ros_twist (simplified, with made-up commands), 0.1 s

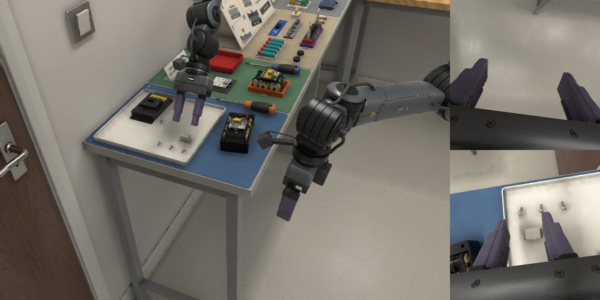R 526 -261 80, 53 37 -76, 57 -82 0, 44. L 501 145 109, 5 -14 -99, -89 -46 2, 94. Base. Camera 954 566 742, -43 -64 -64, -82 57 -1

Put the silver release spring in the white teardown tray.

right_twist: {linear: {x: -0.150, y: 0.122, z: 0.042}, angular: {x: 0.01, y: 0.06, z: 0.24}}
right_gripper: {position: 0.022}
left_twist: {linear: {x: 0.000, y: 0.000, z: 0.000}, angular: {x: 0.00, y: 0.00, z: 0.00}}
left_gripper: {position: 0.094}
cmd_vel: {linear: {x: 0.000, y: 0.000}, angular: {z: 0.00}}
